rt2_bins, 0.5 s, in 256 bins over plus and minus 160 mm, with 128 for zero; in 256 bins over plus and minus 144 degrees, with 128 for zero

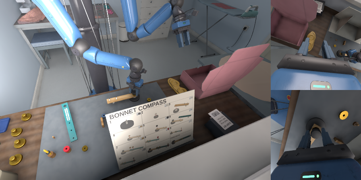R 418 91 67, 0 0 -100, 89 46 0, 38. L 444 408 346, 61 0 -79, 0 -100 0, 45. Base. Camera 855 -206 689, -54 38 -75, 53 85 4

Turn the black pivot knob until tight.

0 128 128 129 128 128 182 151 128 128 128 128 128 128 134 128 128 128
